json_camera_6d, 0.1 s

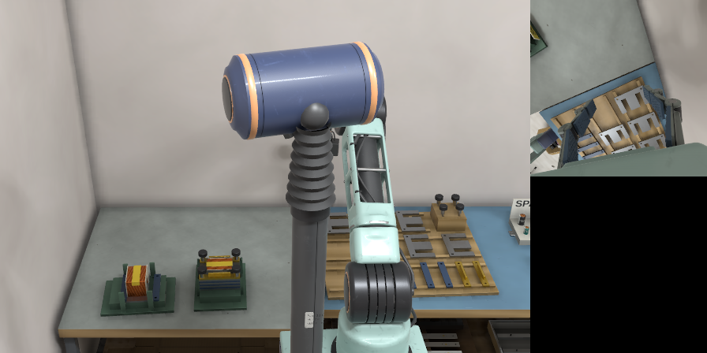R 134 49 1940, 0 86 51, 15 -51 85, 102. Base. Camera 1170, -1 -85 -52
{"arm": {"position": [0.134, 0.049, 1.940], "rotation": [-0.988, -0.079, 0.132, 0.154, -0.506, 0.849], "gripper": 0.102}, "base": [0.000, 0.000, 0.000]}

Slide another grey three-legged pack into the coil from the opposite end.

{"arm": {"position": [0.155, 0.069, 1.969], "rotation": [-1.000, 0.008, -0.002, -0.006, -0.513, 0.858], "gripper": 0.102}, "base": [0.000, 0.000, 0.000]}
